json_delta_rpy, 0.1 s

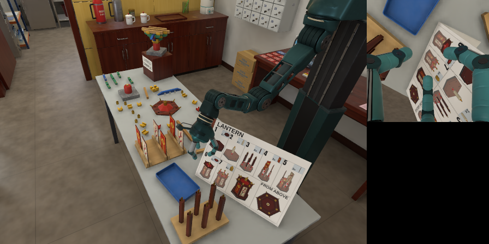R 619 186 218, -4 0 -100, -85 -52 3, 56, tips 0 -36 152, 31 18 153, -32 18 152. Base. Camera 862 792 896, -20 -75 -62, -97 24 2

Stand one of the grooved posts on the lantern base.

{"arm": {"position": {"x": -1.5, "y": 27.9, "z": 0.2}, "rotation": {"roll": 0.0, "pitch": -0.3, "yaw": 2.5}}}
